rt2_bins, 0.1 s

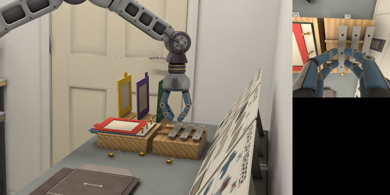R 567 -651 930, -2 -4 -100, 7 -100 4, 14, tips 19 -15 146, 18 15 147, -18 14 146, -18 -14 146. Camera -889 -939 1304, 94 26 -21, 27 -96 4

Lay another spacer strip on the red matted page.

0 128 127 127 131 127 125 226 128 128 128 128 128 128 128 128 128 128 128 128
